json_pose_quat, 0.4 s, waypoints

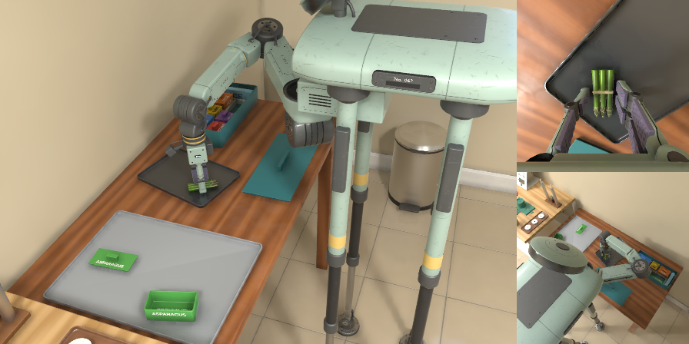R 533 69 24, -1 0 -100, 54 -84 0, 44. Base. Camera -110 1132 961, 32 -74 -60, -93 -36 -5
{"arm": {"position": [0.533, 0.069, 0.024], "rotation": [0.001, 0.960, 0.281, -0.005], "gripper": 0.044}, "base": [0.000, 0.000, 0.000]}

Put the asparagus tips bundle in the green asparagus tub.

{"arm": {"position": [0.533, 0.069, 0.025], "gripper": 0.031}}
